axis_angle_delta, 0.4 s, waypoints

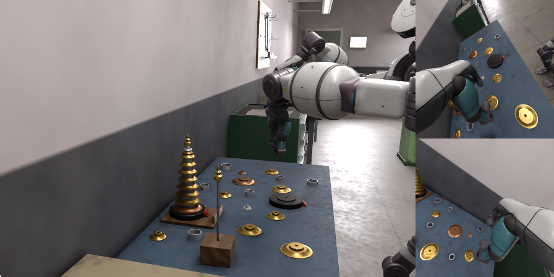R 603 -334 446, 3 0 -100, 100 0 3, 28, tips 24 24 133, 24 92 135, 8 54 93. L 556 301 285, -1 17 -99, -23 96 17, 28, tips 24 -24 133, 24 -92 135, 9 -54 93. Base. Camera 452 1531 603, 26 -94 -21, -96 -27 1

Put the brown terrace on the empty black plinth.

right position: 0.0 0.0 -0.1; rotation: -0.68 0.73 -0.08 0.1; gripper: 2.9; thumb: 0.0 0.0 0.0; index: 0.0 0.0 0.0; middle: 0.0 0.0 0.0
left position: -5.0 0.7 -4.2; rotation: -0.85 -0.02 -0.52 13.0; gripper: 2.8; thumb: 0.0 0.0 0.0; index: 0.0 0.0 0.0; middle: 0.0 0.0 0.0
base: 0.0 0.0 0.0
